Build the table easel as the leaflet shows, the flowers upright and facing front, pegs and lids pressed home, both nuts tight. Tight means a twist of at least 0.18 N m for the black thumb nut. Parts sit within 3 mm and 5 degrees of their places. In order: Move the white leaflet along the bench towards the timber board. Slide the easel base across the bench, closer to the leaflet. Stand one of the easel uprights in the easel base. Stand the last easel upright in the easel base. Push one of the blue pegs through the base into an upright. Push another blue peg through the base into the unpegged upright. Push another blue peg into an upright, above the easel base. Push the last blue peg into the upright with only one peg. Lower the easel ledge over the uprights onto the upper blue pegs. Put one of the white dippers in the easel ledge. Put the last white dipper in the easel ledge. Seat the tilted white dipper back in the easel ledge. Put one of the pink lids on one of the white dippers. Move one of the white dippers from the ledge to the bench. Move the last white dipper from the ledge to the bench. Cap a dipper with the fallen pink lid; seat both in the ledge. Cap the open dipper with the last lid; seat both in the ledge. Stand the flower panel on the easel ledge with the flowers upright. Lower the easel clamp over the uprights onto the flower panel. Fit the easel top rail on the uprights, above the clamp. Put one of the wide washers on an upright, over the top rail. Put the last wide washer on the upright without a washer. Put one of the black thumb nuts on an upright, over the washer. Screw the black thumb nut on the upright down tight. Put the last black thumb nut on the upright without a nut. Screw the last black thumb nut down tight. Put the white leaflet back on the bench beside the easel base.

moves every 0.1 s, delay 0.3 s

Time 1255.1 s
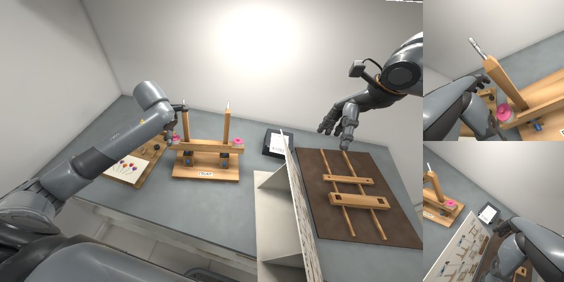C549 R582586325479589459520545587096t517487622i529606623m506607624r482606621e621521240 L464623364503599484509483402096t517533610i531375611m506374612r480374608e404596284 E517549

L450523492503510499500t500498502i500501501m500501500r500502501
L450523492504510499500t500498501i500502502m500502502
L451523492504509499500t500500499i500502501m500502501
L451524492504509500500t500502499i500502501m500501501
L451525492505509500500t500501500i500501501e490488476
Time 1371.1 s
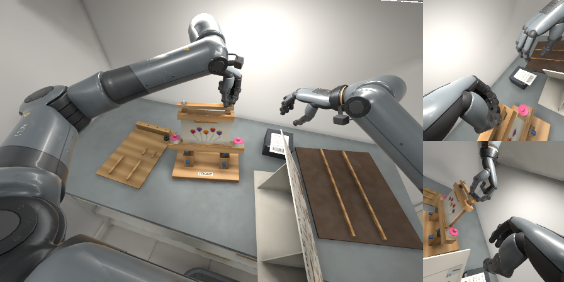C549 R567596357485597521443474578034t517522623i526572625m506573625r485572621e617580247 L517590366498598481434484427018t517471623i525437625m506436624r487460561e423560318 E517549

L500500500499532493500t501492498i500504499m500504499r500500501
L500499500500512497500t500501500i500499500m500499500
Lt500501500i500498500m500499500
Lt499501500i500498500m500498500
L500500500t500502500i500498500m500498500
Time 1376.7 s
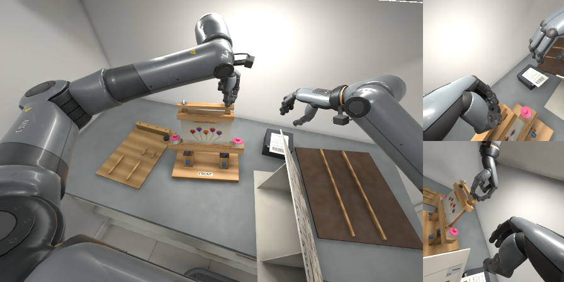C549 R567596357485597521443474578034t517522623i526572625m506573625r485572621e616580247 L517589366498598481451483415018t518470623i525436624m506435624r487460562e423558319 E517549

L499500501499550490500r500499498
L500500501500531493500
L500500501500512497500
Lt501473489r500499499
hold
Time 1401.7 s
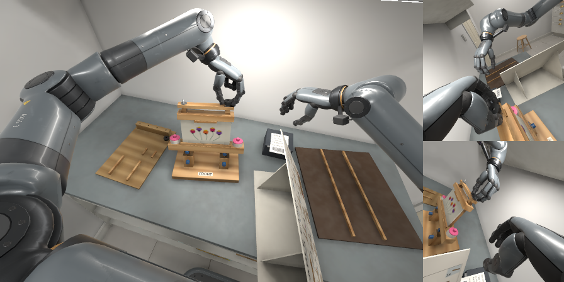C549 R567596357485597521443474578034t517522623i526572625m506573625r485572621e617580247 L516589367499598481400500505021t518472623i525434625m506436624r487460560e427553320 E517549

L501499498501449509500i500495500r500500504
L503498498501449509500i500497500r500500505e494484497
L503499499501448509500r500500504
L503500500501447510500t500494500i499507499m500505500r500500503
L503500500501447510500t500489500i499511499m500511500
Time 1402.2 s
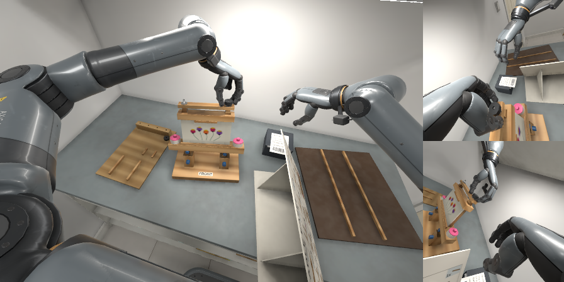C549 R567596357485597521443474578034t517522623i526572625m506573625r485572621e617580247 L516590367498598480417487446032t517477623i526428625m506429624r487460562e420548317 E517549

L502499500501457508500t500492499i500504499m500503499r500499500e530493511
L501499500500477504500t501484495i499507498m500506497r500499498
L500500500t504474490i499511496m500511494r500500497
Lt504473489i499514496m500514494r500500497
L499499500500511498500t504475491m500514495r500500497
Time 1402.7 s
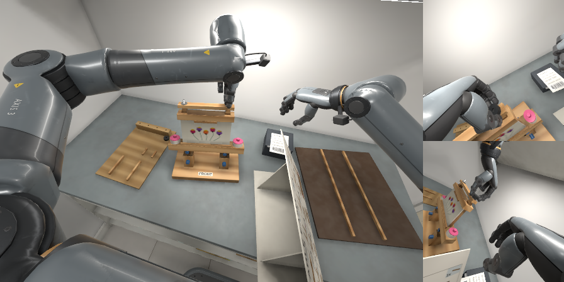C549 R567596357485597521443474578034t517522623i526572625m506573625r485572621e617580247 L517589366499598481497481402021t516472624i525435624m506434625r487460566e429543321 E517549

L499499500500532495500t503483495i499510498m500510497r500500497
L498499500500548491500t503481494i499510497r500500497
L497500500499553490500t503477491i499512496m500511495r500500497
L497500501499553490500t502474490i499513496m500513495
L499500501500552490500t502473489i499514495m500513494r500499498
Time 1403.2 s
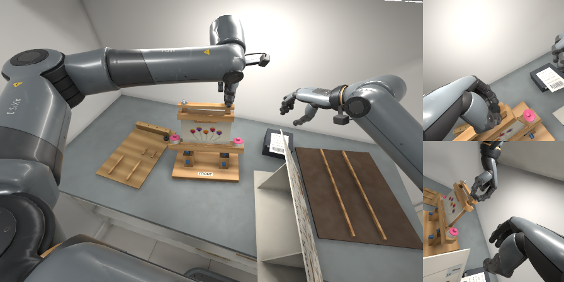C549 R567596357485597521443474578034t517522623i526572625m506573625r485572621e616580247 L517589366498598481480481404018t517470623i525436624m506435624r487460562e426544320 E517549

L499500501500552489500r500499498
L499500501499553489500
L500500501499545491500e525510510
L501500501499525495500r500499499
hold
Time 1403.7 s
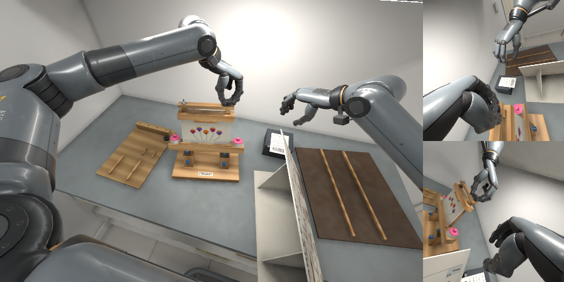C549 R567596357485597521443474578034t517522623i526572625m506573625r485572621e617580247 L516589366498598481407491465017t518469623i525436624m506435624r487459558e420549318 E517549

hold
hold
L500500500t501479492i499511496m500510496r500499499
Lt500488496i500506498m500506498
Lt500498500i500501500m500501500r500501500
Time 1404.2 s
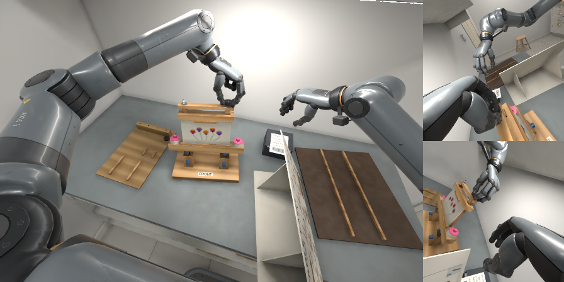C549 R567596357485597521443474578034t517522623i526572625m506573625r485572621e617580247 L516590367499598481400500506017t518469623i525436624m506435624r486458557e428552321 E517549

Lt500501500i500499500m500499500r500501501
L500500501500499500500t500501500i500499500m500499500
L500500501500491502500t500501500i500498500m500498500
L500500500500471506500t500502500i500498500m500498500
L500500499501454509500t500506500i500495500m500495500r500501503
L501499498501450509500t500507500i501495500m500497500r500501505
L502498498501449508500t499505500m500498500r500502506
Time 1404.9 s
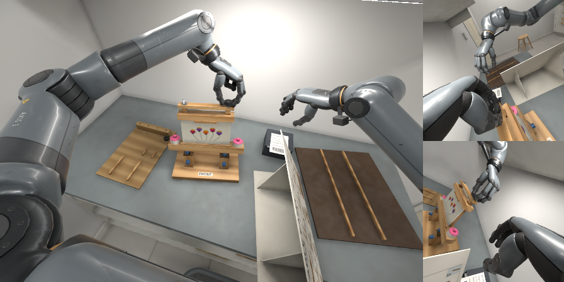C549 R567596357485597521443474578034t517522623i526572625m506573625r485572621e617580247 L516590367498598481400498500023t518472623i525433624m506433624r487458557e426552320 E517549

L503500499501448509500i500499500m500499500r500501506e503486501
L503500500501447510500t500496500i500503500m500503500r500501505
L503500500500447510500t500490500i499509500m500509500
L502500500500453509500t500489500i499511500m500510500r500500502
L500500500501474506500t500495499i500502499m500502499r500499500
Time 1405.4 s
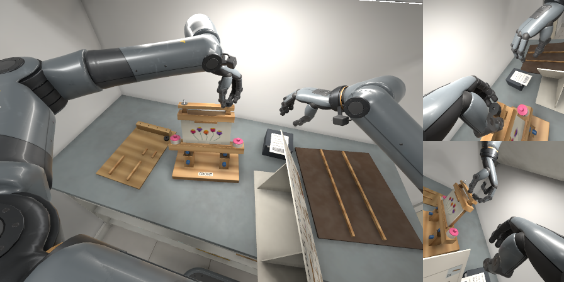C549 R567596357485597521443474578034t517522623i526572625m506573625r485572621e617580247 L517590366499598481442483421034t517479623i526427624m506429624r487460563e420544318 E517549

L500500499500492502500t502486496i500503498m500506497r500499498
L499500499t503475491i499508497m500511494r500500497
L499500500500507499500t504473489i499511496m500514493r500500497
L499500500500527495500t503473489i499513496m500517493r500500497e481499493
L498500500500545492500t502476491i499511497m500515494r500500497
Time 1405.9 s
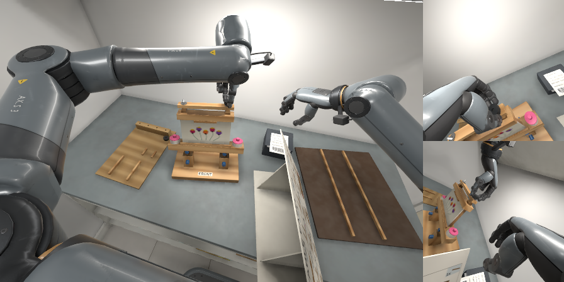C549 R567596357485597521443474578034t517522623i526572625m506573625r485572621e616580247 L517589366499598481502481402020t517471623i525435624m506433624r487459566e430542321 E517549

L497499500500553490500t502474490i499512497m500516494r500500497
L497500501499554490500t502473489r500500497
L498500502499552490500
L499500502499551490500i499512496r500499497
L499501502499551490500
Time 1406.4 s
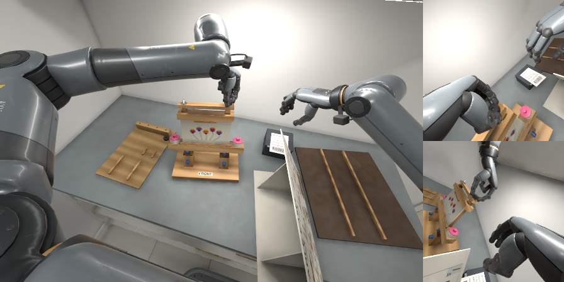C549 R567596357485597521443474578034t517522623i526572625m506573625r485572621e617580248 L517589366498598481447483417017t518469623i525436624m506434624r487459561e421543318 E517549

L499501501499548490500t501479492i499509497m500512495
L500501501500530493500t500493498i500503499m500504499r500501501
Lt500501500i500499500m500499500r500501502
Li500499500
L500500500499496501500t499501500i500498500m500498500
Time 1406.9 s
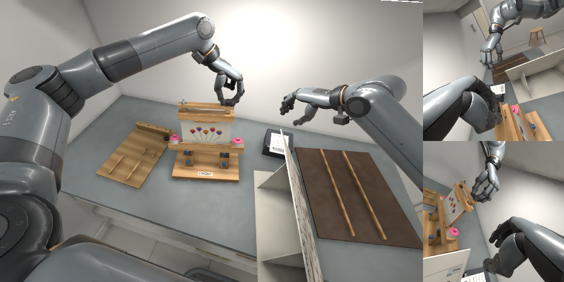C549 R567595357485597521443474578034t517522623i526572625m506573625r485572621e617580248 L516589366498598481400497496017t518469623i525436624m506435624r487458557e425551320 E517549

L500500501500478505500t499502500i500498500m500498500e484489494
L500500501500458508500t499506500i501495500m500495500r500500501
L500499499500450509500t499507500i501494500m500496500r500500504
L502499497501449509500r500500506
L503499498501448509500t499502501i500498501
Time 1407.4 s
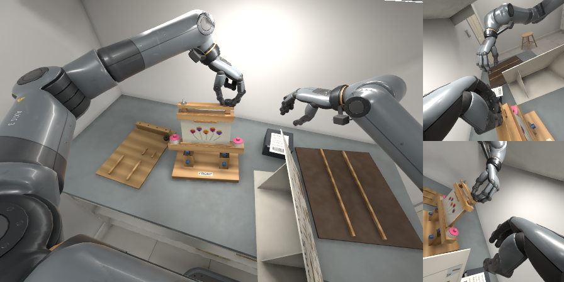C549 R567596357485597521443474578034t517522623i526572625m506573625r485572621e617579247 L516589367498598481401496490023t518472623i525433624m506432625r487459559e424550319 E517549

L503500500500448509500t499498501i500501501m500502500r500500504
L503500501500447510500t500491500i499507500m500508500e523492510
L502500500501449510500t500494500i499511500m500510500
L501499499501467507500t500495500i499506500m500505500
L501500499500487503500t500501500i500505500m500500499
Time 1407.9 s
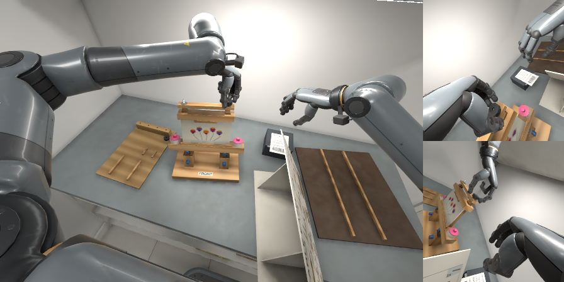C549 R567596357485597521443474578034t517522623i526572625m506573625r485572621e617580247 L517589366499598480453482413034t517478624i526428625m506428625r487460565e421543318 E517549

Lt501490498i500504499m500505498r500500499
L499500500500503500500t503479493i499509496m500512495r500500497
L499500500500521497500t504468487i499514494m500517493
L499500499499541492500t503476491i499510496m500513494r500500497e471502489
L497499499499551490500t501478492m500513495r500500497
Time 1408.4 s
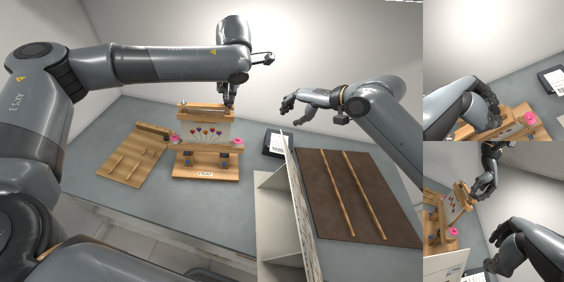C549 R567596357485597521443474578034t517522623i526572625m506573625r485572621e616580247 L517589366499598481503481402020t517473624i525437625m506434625r487460566e430541321 E517549

L496499500500554490500t502475491i499512496m500515494r500500497
L497500501500552490500t502472488i499513495m500516493r500500497
L498500502499550490500t502472489i499514495r500500497
L498500502499550490500
L498500502499550490500t501473489r500499498
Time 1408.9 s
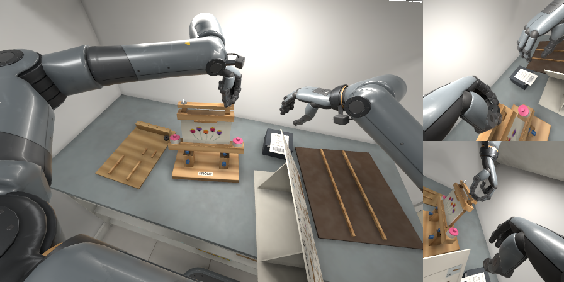C549 R567595357485597521443474578034t517522623i526572625m506573625r485572621e617579247 L517589366498598481435484426017t518470623i525438624m506435624r487460561e420543317 E517549

L499500502499537492500
L500500502500517496500
L500500501500505499500r500499499
hold
hold
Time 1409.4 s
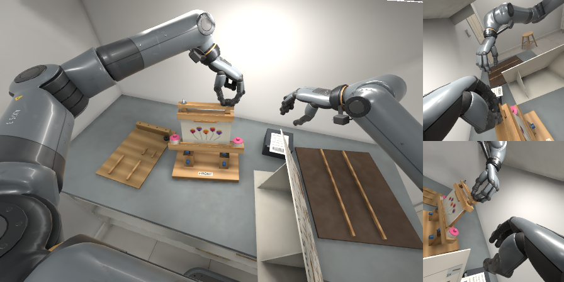C549 R567595357485597521443474578034t517522623i526572625m506573625r485572621e617579247 L516589366499598481400499502016t518470623i525438624m506436624r487459558e426550320 E517549

Lt500474490i499513496m500515494r500499499
Lt500487496i500506498m500507497
L499500502500499500500t500501500i500500499m500501500r500501500
Li500499500m500499500r500501501
L500500502500496501500t500501500i500499500m500498500
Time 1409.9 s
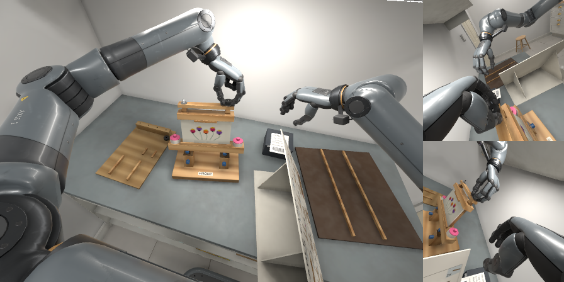C549 R567595357485597521443474578034t517522623i526572625m506573625r485572621e617579248 L516589366499598481400500506017t518470623i525438624m506435624r486457557e427551321 E517549

L500500502500483503500t500501500i500498500m500498500e489491496
L500500501500469506500t499503500i500497500m500497500
L500499499500463507500t499506500i501493500m500495500r500501504
L500499499501462507500t498501500i500498501m500503500r500502510
L501500499501461507500i500498500m500505500
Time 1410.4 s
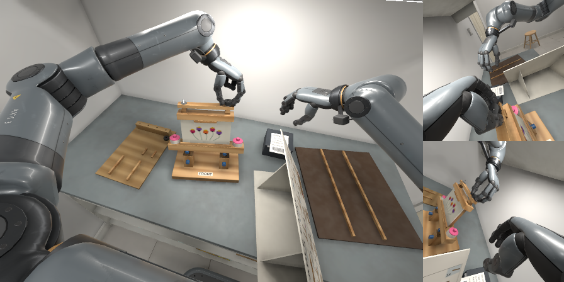C549 R567596357485597521443474578034t517522623i526572625m506573625r485572621e617580247 L516590367498598481401496488023t519473623i525434624m506433625r487458557e425549320 E517549

L502500499500463506500t499499500i500499500r500500505
L501500500500477503500m500505500
Lt501489498i500506499m500505498r500500499
L499500500500499500500t502477493i499512497m500510495r500500497
L499500499500503500500t502476493i499513497m500510495
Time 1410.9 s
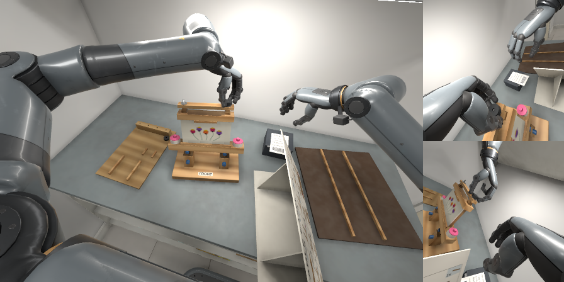C549 R567596357485597521443474578034t517522623i526572625m506573625r485572621e617580247 L517590366499598481432485428026t517475623i526430624m506435625r487460567e419543317 E517549

L500500500500517497500t501486496i500505499m500509496r500500497
L500500500500531494500t501483495i499507498m500512495r500500497
L499500501499537493500t501480494i499508498m500513495r500500497
Re500500500 L499500501499539493500t502477492i499510497m500514494r500500497e511509506
L499500500500540493500t502474490i499511497m500516493r500500497
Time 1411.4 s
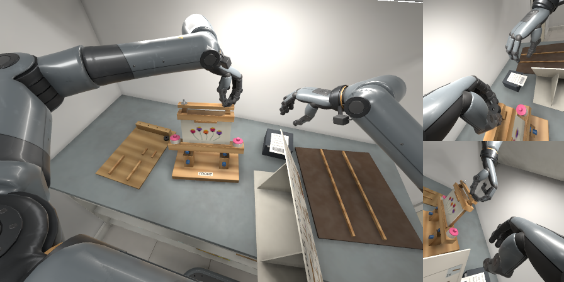C549 R567596357485597521443474578034t517522623i526572625m506573625r485572621e617580247 L516590366499598481422487439019t518471623i525435623m506435624r487460563e419543317 E517549

L500501500500537493500t502473489i499512496
L500501500500523495500r500499498
Lr500499498
L499500500
hold
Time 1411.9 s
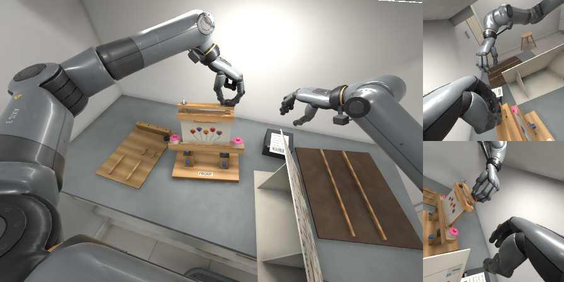C549 R567596357485597521443474578034t517522623i526572625m506573625r485572621e617580247 L516590366499598481400500503017t518470623i525436623m506436624r487460559e426549320 E517549

Lt501480493i499509497m500513494r500499499
Lt500487496i500506498m500509496
Lt500495499i500502500m500503499
Lt500500499i500499500m500499500r500501501
Lt500501500i500499500m500499500
L500500500500496501500t500501500i500498500m500499500
L500500500500478505500t500502500i500498500m500498500
L500500500500460508500t500505500i501494500m500494500r500500501e477483490
